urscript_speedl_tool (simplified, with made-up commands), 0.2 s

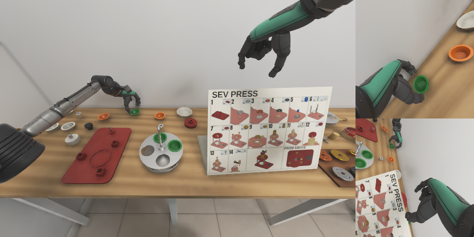R 217 103 338, 25 94 23, -65 -1 76, 43, tips 15 7 124, 15 87 125, 7 44 75, -10 40 66, -21 39 59. L -253 387 563, 1 100 1, -35 2 -94, 65, tips 15 -7 124, 23 -86 125, 6 -87 126, -10 -40 66, -22 -39 59. Base. Head 0 32. Camera 436, 0 64 77, 100 0 0

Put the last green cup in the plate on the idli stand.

right: speedl(in_tool([0.000, 0.000, 0.000, 0.00, 0.00, 0.00]), a=5)
right: rq_move(141)
right: set_thumb([0.000, 0.000, 0.000])
right: set_index([0.000, 0.000, 0.000])
right: set_middle([0.000, 0.000, 0.000])
right: set_ring([0.000, 0.000, 0.000])
right: set_little([0.000, 0.000, 0.000])
left: speedl(in_tool([-0.002, 0.001, 0.073, -0.02, -0.04, 0.00]), a=5)
left: rq_move(83)
left: set_thumb([0.000, 0.000, 0.000])
left: set_index([0.000, 0.000, 0.000])
left: set_middle([0.000, 0.000, 0.000])
left: set_ring([0.000, 0.000, 0.000])
left: set_little([0.000, 0.000, 0.000])
set_base([0.000, 0.000, 0.00])
set_head([0.00, 0.00])
